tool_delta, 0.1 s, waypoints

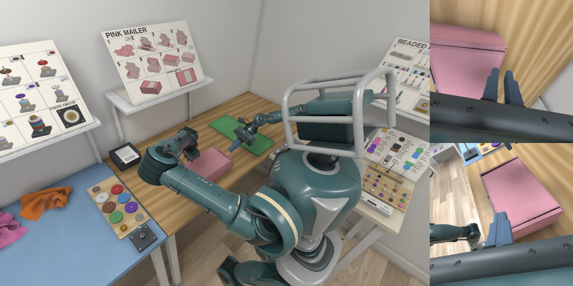R 119 722 806, -67 58 -46, -53 6 85, 0. L -92 722 739, -8 92 37, -68 -33 66, 11. Base. Camera 1663, 3 65 76, 100 -5 0

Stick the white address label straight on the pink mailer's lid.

R514548498506479489500 L547527499477505502503 B500500499
